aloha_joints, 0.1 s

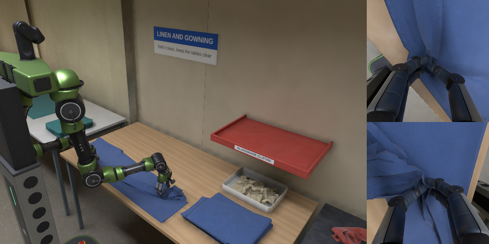R joints 25 1 94 13 -70 153, 457 -387 40, -20 0 -98, -98 0 20, 0, tips 0 -9 146, 12 4 147, -12 5 147. L joints -1 -32 116 30 -40 132, 357 180 35, 21 0 -98, 83 -52 18, 0, tips 0 6 146, 12 -5 148, -12 -5 147. Torso joints 690. Base. Camera -414 -1325 1107, 67 60 -43, 67 -74 1
[-0.022, -0.556, 2.024, 0.522, -0.699, 2.302, 0.00, 0.000, 0.006, 0.146, 0.012, -0.005, 0.148, -0.012, -0.005, 0.147, 0.442, 0.021, 1.649, 0.222, -1.228, 2.671, 0.00, 0.000, -0.009, 0.146, 0.012, 0.004, 0.147, -0.012, 0.005, 0.147, 0.690, 0.000, 0.000, 0.000]

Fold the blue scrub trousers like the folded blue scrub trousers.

[-0.021, -0.556, 2.024, 0.522, -0.701, 2.301, 0.00, 0.000, -0.025, 0.127, 0.012, 0.020, 0.133, -0.012, 0.019, 0.134, 0.443, 0.021, 1.673, 0.220, -1.252, 2.675, 0.15, 0.000, -0.027, 0.145, 0.012, 0.024, 0.147, -0.012, 0.025, 0.146, 0.690, 0.000, 0.000, 0.000]
